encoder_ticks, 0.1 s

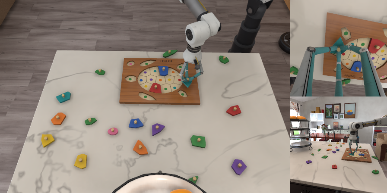R joints 85 116 -94 109 89 -81 136, 216 -707 73, 0 1 -100, -80 -60 -1, 7, tips 0 -10 197, 8 6 198, -8 5 198. Torso joints 440. Base. Camera 801 -1309 1013, -51 31 -80, 52 85 0
3020,3373,975,3293,3064,1128,3595,7,0,-10,197,8,6,198,-8,5,198,440,0,0,2048

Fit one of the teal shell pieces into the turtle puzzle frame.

3040,3379,927,3214,3056,1154,3727,40,0,16,186,-27,-16,178,27,-16,178,446,0,0,2048
